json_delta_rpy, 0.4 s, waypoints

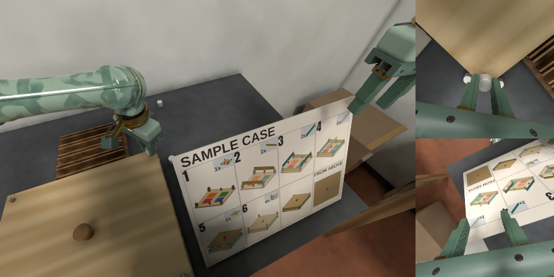R 404 -291 307, -1 -1 -100, -24 97 0, 52. L 450 168 100, 0 0 -100, 54 84 0, 20. Base. Head 0 52. Camera 162 0 516, 62 0 -79, 0 -100 0

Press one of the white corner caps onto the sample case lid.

{"right": {"position": {"x": -0.1, "y": 0.0, "z": 0.0}}, "left": {"position": {"x": -0.1, "y": -0.2, "z": -5.6}, "grip": 0.00}}
